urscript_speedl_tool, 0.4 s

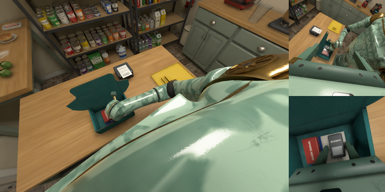R -166 589 225, -21 91 36, 86 0 51, 54. L -346 101 67, 66 59 47, 65 -13 -75, 110. Base. Camera 623, 0 88 48, 100 0 0

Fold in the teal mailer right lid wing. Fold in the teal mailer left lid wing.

speedl(in_tool([0.051, 0.000, -0.110, 0.00, 0.00, 0.00]), a=5) # right
rq_move(130) # right
speedl(in_tool([0.000, 0.000, 0.000, 0.00, 0.00, 0.00]), a=5) # left
rq_move(0) # left
set_base([0.000, 0.000, 0.000])
